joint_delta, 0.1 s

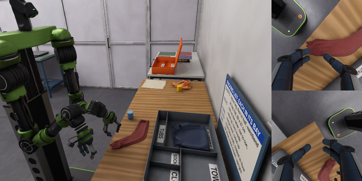R joints -4 -6 139 -18 -95 -160, 421 -234 192, 0 0 -100, -91 42 0, 30, tips 0 -24 145, 12 23 147, -12 23 146. L joints -38 -1 115 -45 -97 -117, 438 57 106, 9 7 -99, 79 60 12, 35, tips 0 27 145, 12 -25 146, -12 -25 147. Torso joints 648. Base. Camera 839 -819 849, -23 88 -42, 97 24 -5

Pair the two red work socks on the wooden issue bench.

Rt500500500i500501500m500501500 L486501448519517550501t500500500i500500500m500500500 B500500500
